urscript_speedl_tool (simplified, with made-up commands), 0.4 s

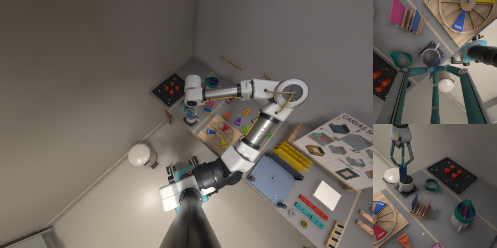R 27 776 384, -1 100 0, -45 0 -89, 0, tips 0 -6 198, 4 4 198, -3 4 199. Base. Camera 1783, 0 93 36, 100 0 0

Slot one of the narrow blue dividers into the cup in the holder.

speedl(in_tool([0.000, 0.002, 0.057, 0.00, 0.00, 0.00]), a=5)
rq_move(205)
set_thumb([0.000, 0.000, 0.000])
set_index([0.000, 0.000, 0.000])
set_middle([0.000, 0.000, 0.000])
set_base([0.000, 0.000, 0.000])
